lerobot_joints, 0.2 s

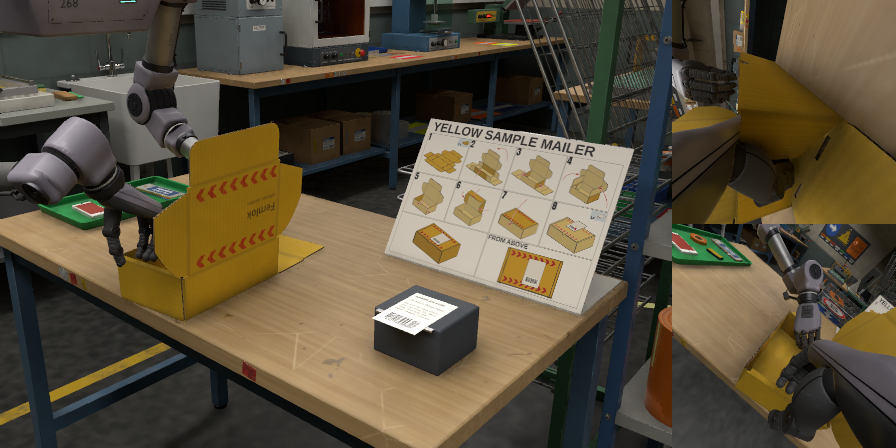R joints -6 11 106 -136 99 94, 317 -141 902, 1 -8 -100, -7 99 -8, 29, tips 15 25 124, 22 69 125, 5 69 125, -13 69 122, -33 70 110. L joints -27 -2 95 -123 36 44, 344 99 819, 68 12 -72, -15 99 3, 0, tips 16 -42 122, 21 -55 124, 5 -52 124, -11 -51 122, -29 -52 109. Torso joints 567. Base. Camera 1269 -757 1342, -60 73 -33, 77 64 0
{"right_j1.pos": -5.8, "right_j2.pos": 11.3, "right_j3.pos": 105.5, "right_j4.pos": -136.0, "right_j5.pos": 98.5, "right_j6.pos": 94.1, "right_grip.pos": 30, "right_thumb_x.pos": 14.8, "right_thumb_y.pos": 25.0, "right_thumb_z.pos": 124.4, "right_index_x.pos": 22.4, "right_index_y.pos": 69.0, "right_index_z.pos": 125.4, "right_middle_x.pos": 5.0, "right_middle_y.pos": 69.2, "right_middle_z.pos": 124.9, "right_ring_x.pos": -12.7, "right_ring_y.pos": 69.0, "right_ring_z.pos": 121.9, "right_little_x.pos": -32.8, "right_little_y.pos": 69.8, "right_little_z.pos": 109.6, "left_j1.pos": -26.8, "left_j2.pos": -1.5, "left_j3.pos": 94.8, "left_j4.pos": -123.5, "left_j5.pos": 36.2, "left_j6.pos": 43.6, "left_grip.pos": 0, "left_thumb_x.pos": 15.8, "left_thumb_y.pos": -41.7, "left_thumb_z.pos": 121.9, "left_index_x.pos": 21.1, "left_index_y.pos": -54.7, "left_index_z.pos": 123.7, "left_middle_x.pos": 5.0, "left_middle_y.pos": -52.1, "left_middle_z.pos": 124.1, "left_ring_x.pos": -11.1, "left_ring_y.pos": -50.9, "left_ring_z.pos": 121.5, "left_little_x.pos": -29.2, "left_little_y.pos": -52.3, "left_little_z.pos": 109.1, "t1.pos": 566.7, "forward.pos": 0.0, "left.pos": 0.0, "turn_left.pos": 0.0}

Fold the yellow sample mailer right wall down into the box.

{"right_j1.pos": -6.2, "right_j2.pos": 11.5, "right_j3.pos": 104.3, "right_j4.pos": -135.9, "right_j5.pos": 97.4, "right_j6.pos": 93.2, "right_grip.pos": 30, "right_thumb_x.pos": 14.9, "right_thumb_y.pos": 25.5, "right_thumb_z.pos": 124.0, "right_index_x.pos": 22.3, "right_index_y.pos": 69.3, "right_index_z.pos": 125.6, "right_middle_x.pos": 5.0, "right_middle_y.pos": 69.5, "right_middle_z.pos": 124.9, "right_ring_x.pos": -13.1, "right_ring_y.pos": 69.3, "right_ring_z.pos": 121.4, "right_little_x.pos": -32.8, "right_little_y.pos": 69.7, "right_little_z.pos": 109.7, "left_j1.pos": -26.7, "left_j2.pos": -1.7, "left_j3.pos": 93.1, "left_j4.pos": -122.4, "left_j5.pos": 35.3, "left_j6.pos": 41.2, "left_grip.pos": 0, "left_thumb_x.pos": 18.9, "left_thumb_y.pos": -66.1, "left_thumb_z.pos": 109.8, "left_index_x.pos": 20.3, "left_index_y.pos": -40.4, "left_index_z.pos": 117.5, "left_middle_x.pos": 5.0, "left_middle_y.pos": -45.7, "left_middle_z.pos": 120.9, "left_ring_x.pos": -11.3, "left_ring_y.pos": -51.5, "left_ring_z.pos": 121.4, "left_little_x.pos": -29.4, "left_little_y.pos": -52.3, "left_little_z.pos": 109.1, "t1.pos": 565.8, "forward.pos": 0.0, "left.pos": -0.1, "turn_left.pos": 0.0}
